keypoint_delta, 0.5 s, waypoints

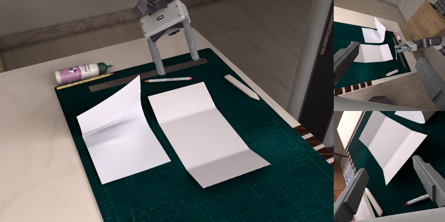R 19 493 746, 25 55 -79, -86 51 8, 80. L 357 195 521, -90 40 19, 7 -30 95, 104. Camera 583, -1 65 76, 100 1 0

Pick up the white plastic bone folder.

R554500502524534544522489492 L500500500500500500500500500
